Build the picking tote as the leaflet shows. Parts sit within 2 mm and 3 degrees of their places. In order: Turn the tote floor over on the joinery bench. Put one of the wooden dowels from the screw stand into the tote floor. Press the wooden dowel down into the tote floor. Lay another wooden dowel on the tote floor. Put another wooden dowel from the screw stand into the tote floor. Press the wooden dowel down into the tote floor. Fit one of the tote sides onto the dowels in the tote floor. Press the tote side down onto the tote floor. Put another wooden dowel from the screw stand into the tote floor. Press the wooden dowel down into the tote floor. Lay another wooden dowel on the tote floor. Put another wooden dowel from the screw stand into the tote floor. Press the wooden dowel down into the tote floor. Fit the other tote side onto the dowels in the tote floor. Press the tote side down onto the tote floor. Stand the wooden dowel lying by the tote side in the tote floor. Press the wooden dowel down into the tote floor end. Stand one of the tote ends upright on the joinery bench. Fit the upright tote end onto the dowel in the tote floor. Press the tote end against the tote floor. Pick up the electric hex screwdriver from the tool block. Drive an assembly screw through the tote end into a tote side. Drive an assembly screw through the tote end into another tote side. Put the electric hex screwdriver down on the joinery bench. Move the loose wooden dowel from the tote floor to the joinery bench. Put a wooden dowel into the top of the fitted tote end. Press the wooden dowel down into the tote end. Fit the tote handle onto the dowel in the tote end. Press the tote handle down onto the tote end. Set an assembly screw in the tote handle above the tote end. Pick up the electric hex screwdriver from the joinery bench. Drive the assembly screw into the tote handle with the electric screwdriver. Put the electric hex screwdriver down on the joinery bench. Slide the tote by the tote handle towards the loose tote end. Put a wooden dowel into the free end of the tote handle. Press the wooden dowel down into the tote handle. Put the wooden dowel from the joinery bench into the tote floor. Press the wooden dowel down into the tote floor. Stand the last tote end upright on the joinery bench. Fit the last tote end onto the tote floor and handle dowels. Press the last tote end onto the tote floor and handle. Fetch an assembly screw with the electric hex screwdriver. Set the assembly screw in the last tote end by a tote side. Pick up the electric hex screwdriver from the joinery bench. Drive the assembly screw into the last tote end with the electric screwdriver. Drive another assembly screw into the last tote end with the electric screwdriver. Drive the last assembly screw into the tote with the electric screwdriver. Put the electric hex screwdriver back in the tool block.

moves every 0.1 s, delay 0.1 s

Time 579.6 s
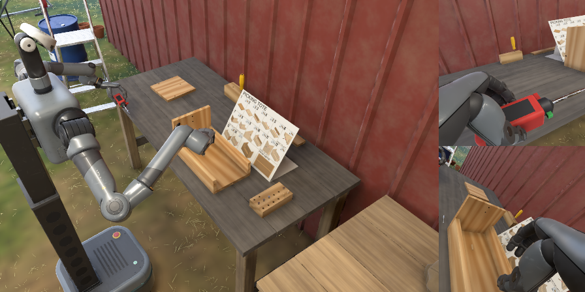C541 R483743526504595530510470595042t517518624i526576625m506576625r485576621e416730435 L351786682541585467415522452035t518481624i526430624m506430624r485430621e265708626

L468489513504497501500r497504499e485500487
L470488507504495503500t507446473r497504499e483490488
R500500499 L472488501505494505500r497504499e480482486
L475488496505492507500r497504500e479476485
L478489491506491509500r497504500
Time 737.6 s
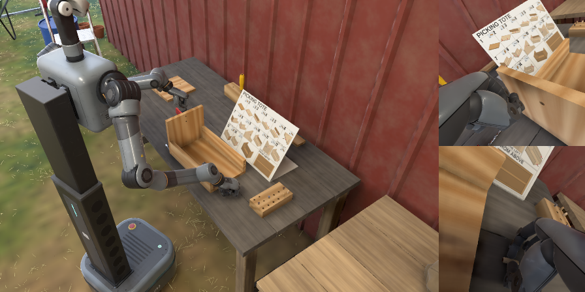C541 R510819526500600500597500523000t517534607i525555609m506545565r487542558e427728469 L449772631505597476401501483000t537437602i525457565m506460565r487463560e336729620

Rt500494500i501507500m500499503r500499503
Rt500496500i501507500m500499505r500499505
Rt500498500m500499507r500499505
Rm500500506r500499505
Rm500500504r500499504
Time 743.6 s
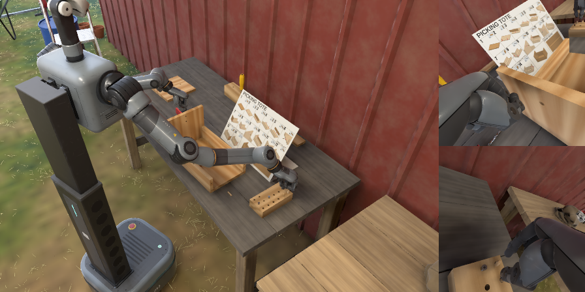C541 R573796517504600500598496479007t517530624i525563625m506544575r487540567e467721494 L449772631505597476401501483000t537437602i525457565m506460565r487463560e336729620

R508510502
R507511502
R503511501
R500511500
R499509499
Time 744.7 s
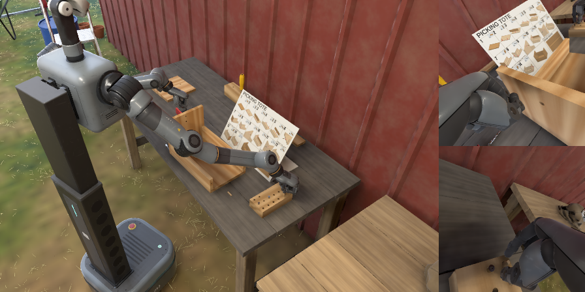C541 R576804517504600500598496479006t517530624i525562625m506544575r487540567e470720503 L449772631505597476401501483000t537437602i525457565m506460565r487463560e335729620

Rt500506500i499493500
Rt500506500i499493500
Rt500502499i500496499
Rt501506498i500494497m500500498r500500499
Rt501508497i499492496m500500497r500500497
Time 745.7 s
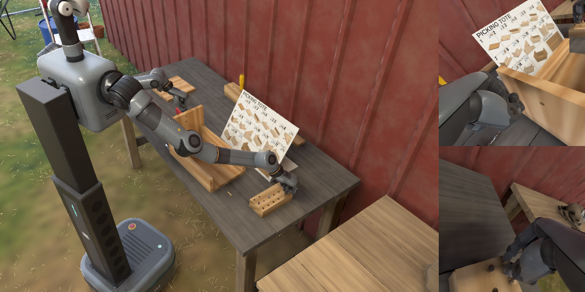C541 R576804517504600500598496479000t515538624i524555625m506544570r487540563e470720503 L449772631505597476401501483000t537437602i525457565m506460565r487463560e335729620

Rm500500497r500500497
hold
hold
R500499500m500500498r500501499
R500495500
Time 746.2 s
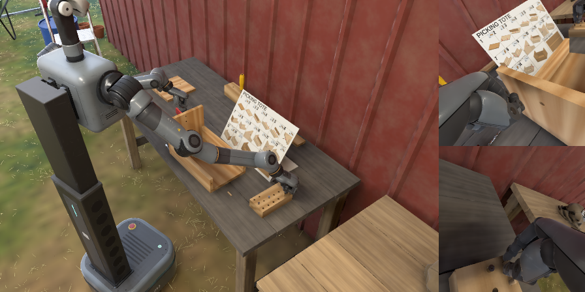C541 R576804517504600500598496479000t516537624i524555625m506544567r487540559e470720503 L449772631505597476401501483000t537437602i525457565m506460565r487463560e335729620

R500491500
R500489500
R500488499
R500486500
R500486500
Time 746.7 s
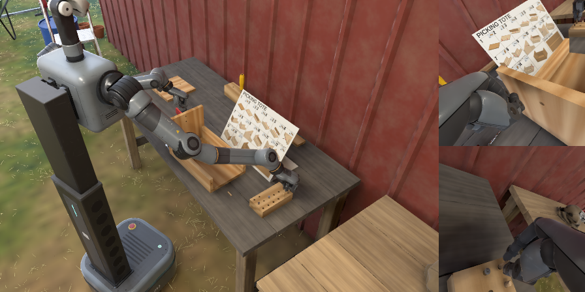C541 R576798517504600500598496479000t516537624i524555625m506544565r487541558e469720498 L449772631505597476401501483000t537437602i525457565m506460565r487463560e335729620

R500490500
hold
hold
hold
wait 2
R500499500t504508498r500501500
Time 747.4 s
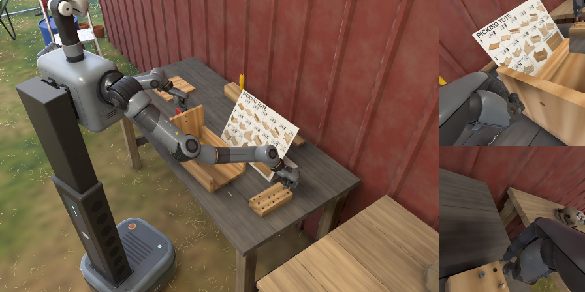C541 R576795517504600500598497479000t516537624i524555625m506544565r487541558e468720496 L449772631505597476401501483000t537437602i525457565m506460565r487463560e335729620

hold
hold
hold
R484490511506498502500 L486497490500497501500
R468480523512496505500 L474496482500494501500
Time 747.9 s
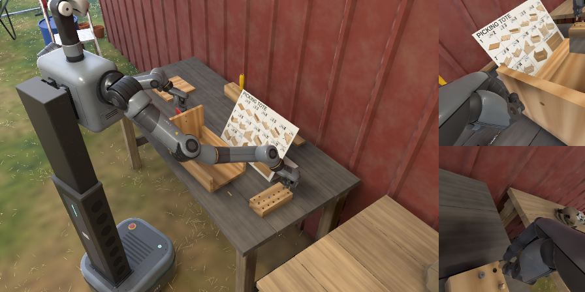C541 R575795518503600501598497479000t516537624i524555625m506544565r487542558e468720496 L448772631505597476402501482000t537437602i525457565m506460565r487463560e335729620

R460474526514495506500e478502463 L478496485
R460474527514495506500e480500468 L491497494500498500500
R462477528514495506500e481500475 L500500500
R464479530514494507500e481500479
R465478529514494507500e483500483
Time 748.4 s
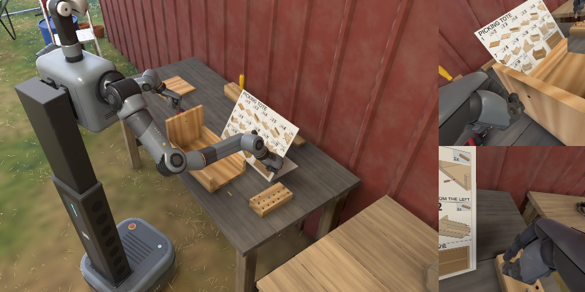C541 R554782533492596526599511489000t517537624i524555625m506544565r487542558e457721479 L441770626506597477403500477000t537437602i525457565m506460565r487463559e328732616

R462477528514495506500e483501485
R460476527514495506500
R461478527514495507500
R462481529515494507500
R463484530515494507500
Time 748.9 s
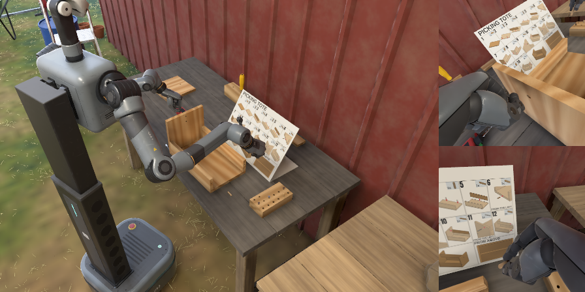C541 R533769549478585548597523503000t517537624i524555625m506544565r487542558e448722471 L441770626505597477403500477000t537437602i525457565m506460565r487463559e328732616

R462488530515495507500
R461490529515495506500
R460493529515494506500
R459497530515494506500
R460501531515494507500
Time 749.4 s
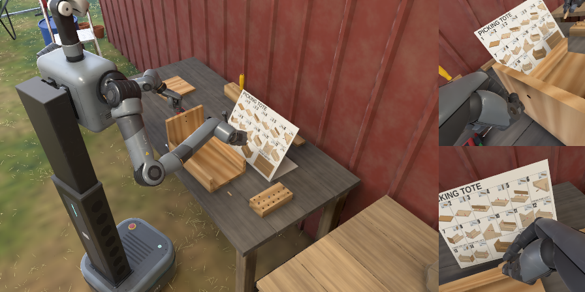C541 R511763566463565566593531520000t517537624i524555625m506544565r487542558e438726470 L442770626505597476403500477000t537437602i525457565m506460565r487463559e328732616

R460504532515494507500
R460506532515495507500
R459508531515495506500
R459509531515494506500 L499500500
R459509531515494507500
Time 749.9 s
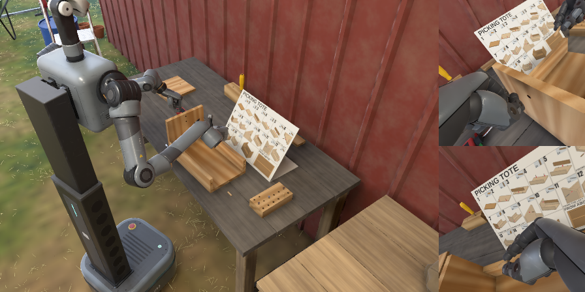C541 R488765583449539577586534539000t517537624i524555625m506544565r487542558e427731473 L442770626505597476403500477000t537437602i525457565m506460565r487463559e328732616

R459509532515495507500
R459509532515495506500
R459509532515494506500
R462508530514494506500
R476505519509497504500
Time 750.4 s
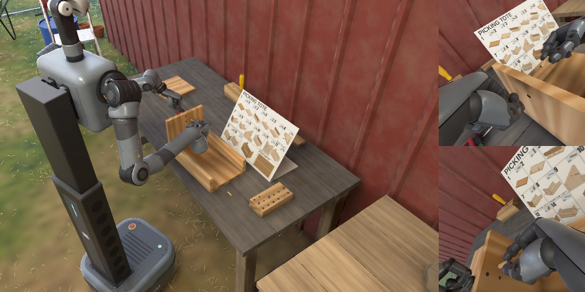C541 R465768601438510578576530557000t517537624i524555625m506544565r487542558e421735481 L442770626505597477403500477000t537437602i525457565m506460565r487463559e328732616

hold
hold
hold
hold
hold
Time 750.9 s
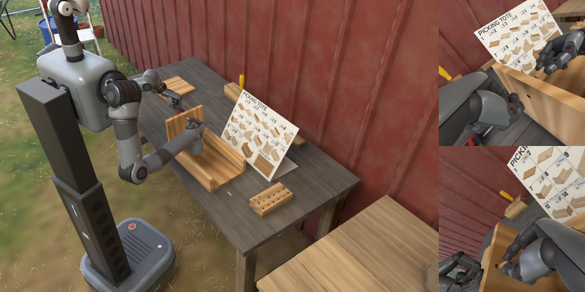C541 R461769604437504577575529560000t517537624i524555625m506544565r487542558e419737485 L442770626505597477403500477000t537437602i525457565m506460565r487463559e328732616

R500501500
R500501499
hold
hold
hold
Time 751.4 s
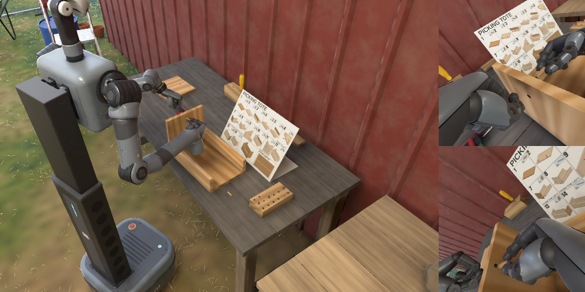C541 R461769604437504577575529560000t517537624i524555625m506544565r487542558e419737484 L442770626505597476403500477000t537437602i525457565m506460565r487463559e328732616

R499499504501501500500 L503501498
R498499507501502501500 L505502496
R498499507 L506502495
R498499505 L506502494499500500500
R498500502 L506502494
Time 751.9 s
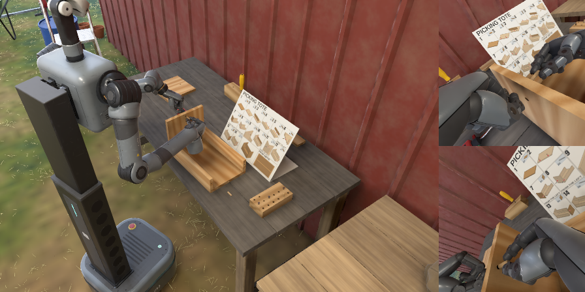C541 R460769606438503578576529559000t517537624i524555625m506544565r487542558e418737486 L444771624505597476403500477000t537437602i525457565m506460565r487463559e329732615

L506501495
hold
L501500499
hold
hold
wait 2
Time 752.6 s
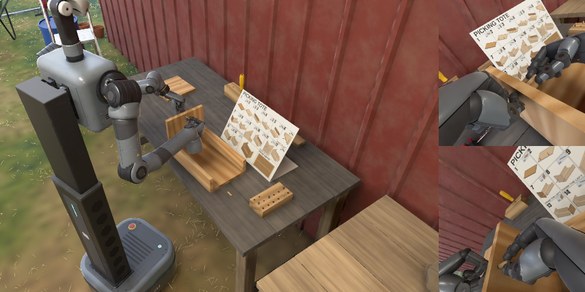C541 R460769606438503578576529559000t517537624i524555625m506544565r487542558e418737486 L446772622505597476403500477000t537437602i525457565m506460565r487463559e332733614

R500499500
R500499501
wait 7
R499501501
R498501502
R497500503
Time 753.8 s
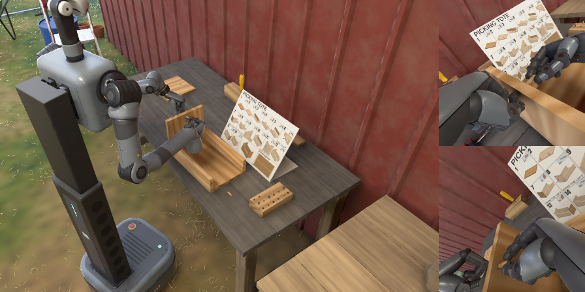C541 R460769607438503578576529559000t517537624i524555625m506544565r487542558e418737486 L446772622505597476403500477000t537437602i525457565m506460565r487463559e331733614

R498499503
hold
hold
hold
R498500503t504513496i499488495 L500500500
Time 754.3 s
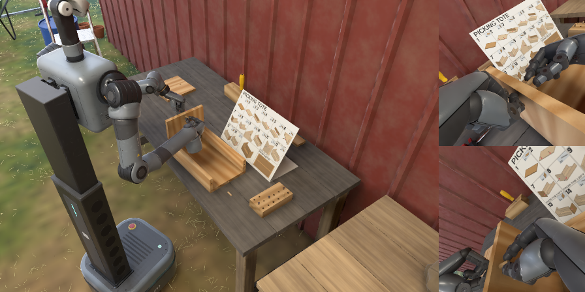C541 R459769608438503578576529559000t516537624i524555625m506544565r487542558e418738487 L446772622505597476403500477000t537437602i525457565m506460565r487463559e332733614

R497500504t504518494i498483493r500500499 L501500499t500498500
R497499504m500501499
R497499504r500501499 Lt500498499
R497500504 Lt499497499
Lt499497498
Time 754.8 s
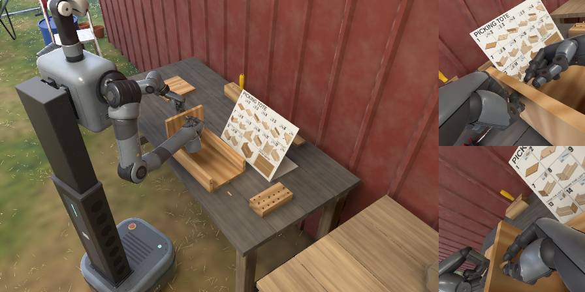C541 R459769608438503579576529558000t515537624i524553625m506545564r486543557e418738487 L446772622506597476403500477000t537437603i525457565m506460565r487463559e332733614

hold
Lt500496498
hold
Lt500496497
Rt507524490i499480490
R497499505t509539479i497465477m500499501r500499501 L500500500
R496499506t512551463i496454460 L499500500
R496500506m500500499r500500499 L499500500500501499500t500496497
Rt511527481i498471476m500500499r500500499
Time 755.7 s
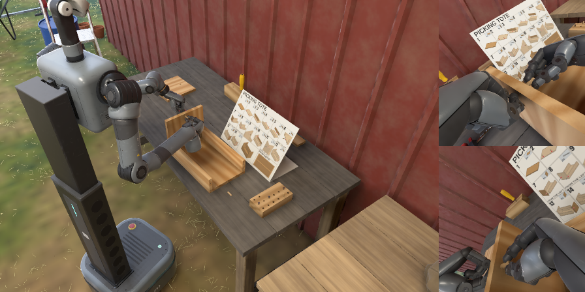C541 R459769609439503579576529558000t514553618i523543621m506544565r487542558e417738487 L445772622505597476403500477000t537436602i525457565m506460565r487463559e331733614

Rt504496504i500506505m500500503r500499503 L499500500500500500500t500498498
Rt501480510i502521512m500496506r500499505 Lt500500499
Rt501479508i502523510m500497506r500499505 Lt500501500
Rt501475506i502524506m500499503r500499505 L500500500
Rt504478504i502520504m500499504r500499504
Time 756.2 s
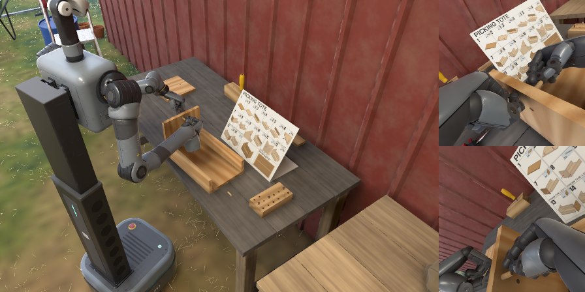C541 R458769610438503578576529559000t512550620i523543621m506544568r487541561e417738488 L445772623506597476403500477000t538437602i525457565m506460565r487463559e331733614

Rt506478504m500500505r500499503
Rt506482502r500500502 Lt499498499
R497497499t505484502
R501499493t502486501m500500501 Lt499497498
R507501489501500500500 Lt500496498i500501500
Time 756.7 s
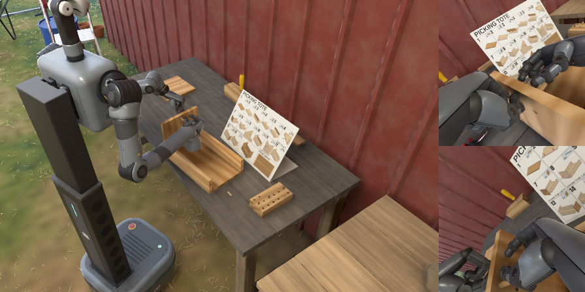C541 R458769610438503578576529559008t520529623i525563625m506544574r487540566e418738488 L445772623506597475403500477000t537438603i525457564m506460565r487463559e331733614

R512501490503501499500t497494501 Lt500496498
R514501494504502498500t496498501 Lt500495498
R512500499505502498500t496502500
R508499503505502498500t498508500e504502505 Lt500496497i500500499
R503500505t499508499e507500500 L502500498t500496496
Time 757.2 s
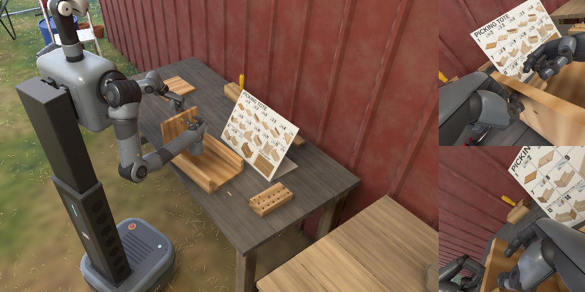C541 R464768607440499580578523559016t517521624i525563625m506544575r487540566e419738489 L445772623506597475403501477000t537437603i525458565m506460565r487463559e330733614

R499500505t500507499e507499498 L503500496
R497500504e504500499 L504500495t500495496
R497500503 L504499495
R497500503 L504499495
R497499504 L504499495
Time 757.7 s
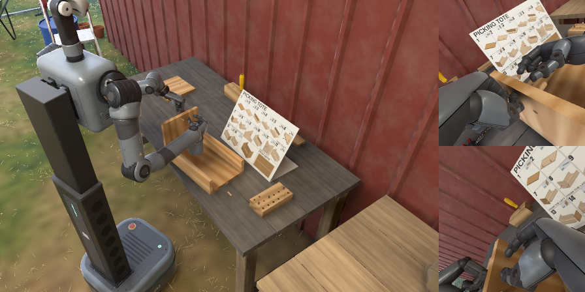C541 R463769609441499580578522558008t517529623i525563625m506544575r487540566e421738488 L446772622506597475403500477000t537436602i525457564m506460565r487463559e331733614

R498500503 L503499495
R498500502 L503499495i500499500
R498500502 L503499496t500496496
R499499502 L503499496
R499500502 Lt500496496
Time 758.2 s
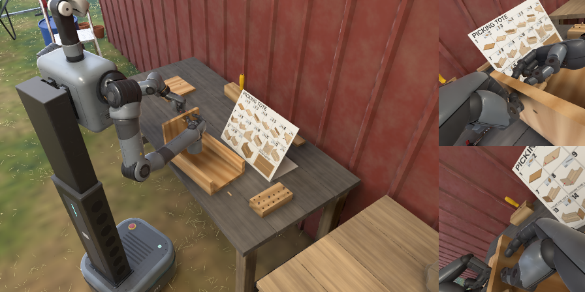C541 R462768611441499580578522558008t517529623i525563625m506544575r487540566e420739489 L447772621506597475403500477000t537436602i525456564m506460565r487463559e332733614

R498500503 L503499496
hold
Rt499500501
hold
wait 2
Lt501496497
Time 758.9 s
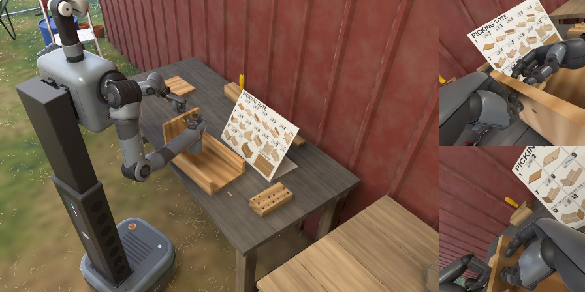C541 R462768611440499580578522558007t517530624i525563625m506544575r487540566e421739489 L447772620506597476403500477000t537436601i525456564m506460565r487463559e333733613

R497500503 L501498498
R501499498 L497497503
R505497492 L493495509
R511493485 L488492516t500499499
R513490482 L487490517t500502501
R509493487 L492492510i500500499
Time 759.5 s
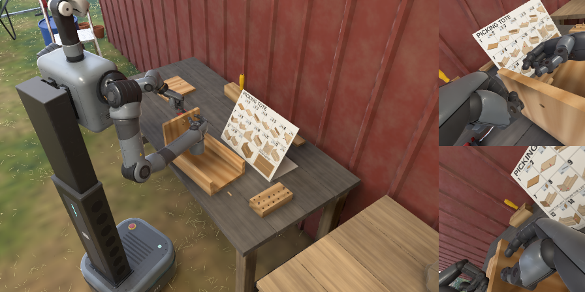C541 R465766607440499580578522558008t516529624i525563625m506544575r487540566e421738487 L444769625506597476403500477000t538435601i525456564m506460565r487463559e330732615

R504497495 L497497504t500502501
hold
R500500501 Li500501501
Lt499499500
hold
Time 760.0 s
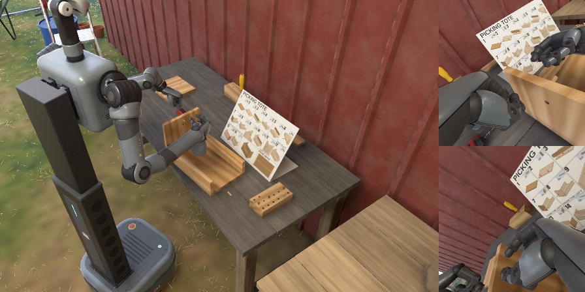C541 R467765605441499580578522558008t516529624i525563625m506544575r487540566e422737485 L442768627506597475403500477000t538438602i525456564m506460565r487463559e328732617

R497502498 L499501495
R492505496500498500500 L499504489500498500500t500499499i500501500
R489507494500496500500 L499506484
R488508494501496500500 L499506483500498500500
R490506495 L499505483500497500500t499498499i500501500
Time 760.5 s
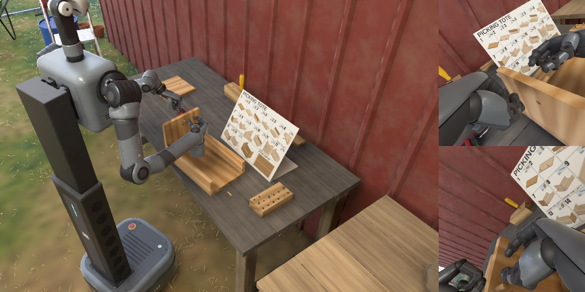C541 R463767603438499578576522561008t516529624i525563625m506544575r487540566e420737484 L442770622506597476403500475000t538437602i525457564m506460565r487463559e327733614

R496503498500499500500 L499505483
R498500501 L500504486500499500500
R497500503 L502503491
R496500504 L503501496
R496500505t501500499 L503500497
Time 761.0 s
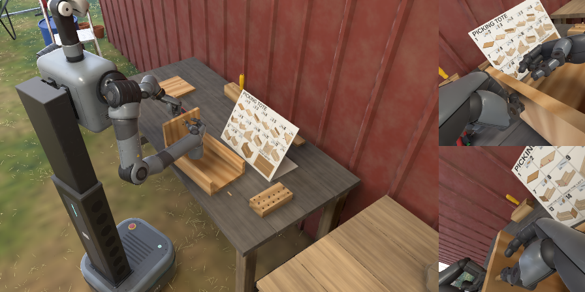C541 R461769602437498577575522562008t516529624i525563625m506544575r487540566e419737484 L442772615507597476404500472000t537437602i525457564m506460565r487463559e327735609

R495500507 L504500496
R494500508 L504500495t501497499
R494500508t500501500 L505500494
R493499509 L505501493t502496498
R493499510 L505501493
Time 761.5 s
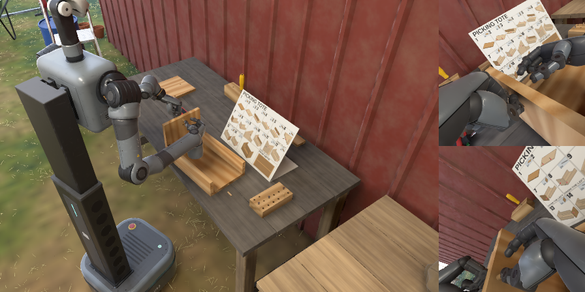C541 R460769603436498577575522562008t517529623i525563625m506544575r487540566e419737485 L442772615507597476404500472000t536438603i525458564m506460565r487463559e327736609

R492499510t500501501 L506501492t502495498
R492500511 Lt502495498
R492500511 L506500492t503495498
Rt500500501 Lt503495497
Lt503494497
L506501491t504494497
R491499511 Li500499500
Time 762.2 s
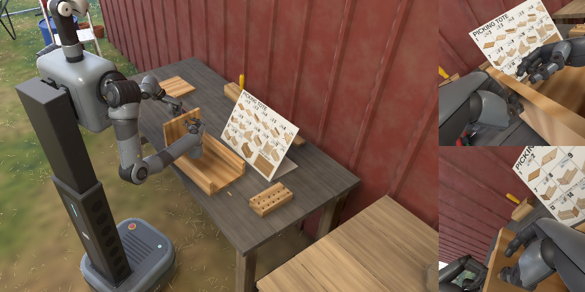C541 R460769603436499577575522563007t517530623i525563625m506544575r487540566e419737485 L443772614508597476404500471000t536437602i525458564m506460565r487463559e328736608

Rt499499501 Lt504494497
Lt504494497
hold
Rt499498501 Lt504494497
hold
R492500510t499497501 L504499494
R496500506 L499499500
R500499501 L493496507t504494496
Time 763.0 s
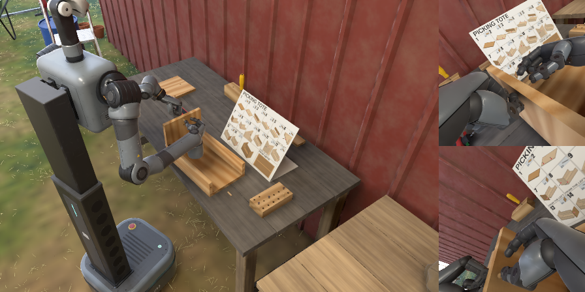C541 R460769603436498577575522563007t517530623i525563625m506544575r487540566e419737485 L442772615508597476404500471000t537435602i525456564m506460565r487463559e327736608

R504497495 L486490516500501500500
R508495489 L484488518t500499498
R512491484t500501500 L490493510t498502500
R512491485t501501499 Lt498503501
R508495492 Lt498503501
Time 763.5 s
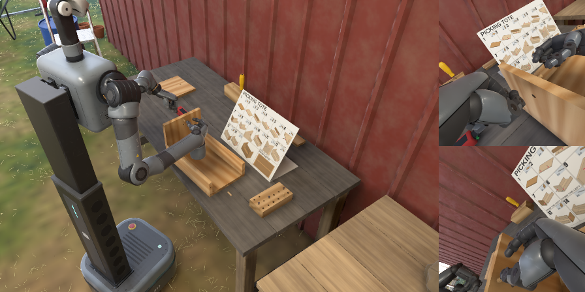C541 R464766598436498577575522562009t516528624i525563625m506544575r487540566e420736482 L437768621508597475404501472000t540434600i525456564m506460565r487463559e323734611

hold
Li500501500
Lt499500500
Lt498499500i500501500
R500500499500499499500 L498500501500499500500i500501500
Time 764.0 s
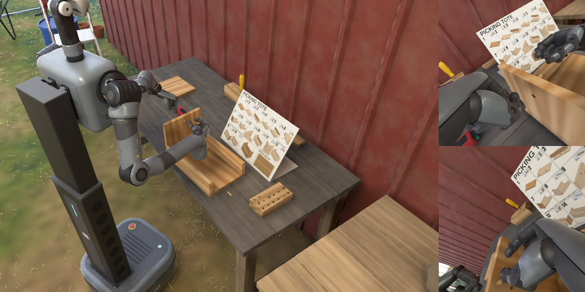C541 R465765597436498577575522562008t517529623i525563625m506544575r487540566e420736481 L437768621507597475404500472000t539437601i525457564m506460565r487463559e323734612

R505496497499496494500 L483499511500493500500
R511490495497492488500 L464497524500486501500t499499500
R513486494497490485500 L455496530501483501500
R513486494497490484500 L453497531501482501500
R513487494497490484500 L454497530500481501500
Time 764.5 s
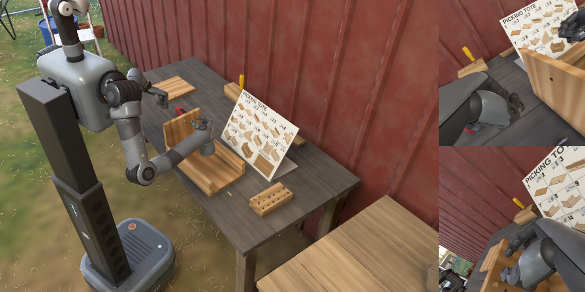C541 R470761595429513569570511571008t517529623i525563625m506544575r487540566e427734480 L422767631511597478412500453000t538437602i525458565m506460565r487463559e311734608

R514487494497490484500 L455497530500482501500
R514487494497490484500 L455497530501482501500
R512486494497490485500 L455497530501482501500
R512486494497490485500 L454497530500482501500
R512487494498490484500 L453497531500482501500
